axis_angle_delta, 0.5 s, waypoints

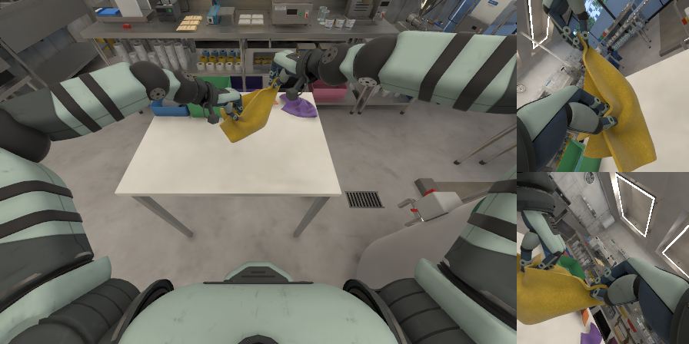R 615 -43 1146, 41 29 -87, 70 50 50, 0, tips 13 31 105, 20 40 105, 5 41 106, -11 38 103. L 596 67 1046, 18 -19 -96, -67 69 -26, 1, tips 16 -29 105, 19 -44 106, 3 -41 106, -10 -38 102. Base. Head 0 56. Camera 126 0 1412, 56 0 -83, 0 -100 0

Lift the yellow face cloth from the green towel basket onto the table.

right position: 0.0 -0.1 0.1; rotation: 0.77 0.16 -0.61 0.2; thumb: 0.1 1.9 -0.8; index: -0.4 -1.1 -0.4; middle: -0.1 -0.7 -0.4; ring: 0.0 0.1 -0.1
left position: 0.0 0.1 -0.2; rotation: 0.82 0.26 -0.51 0.4; gripper: 4.1; thumb: -0.4 1.9 -0.1; index: -0.2 -2.5 -0.2; middle: 0.1 -2.2 -0.2; ring: 0.0 -2.7 0.0
base: 0.0 0.0 0.0
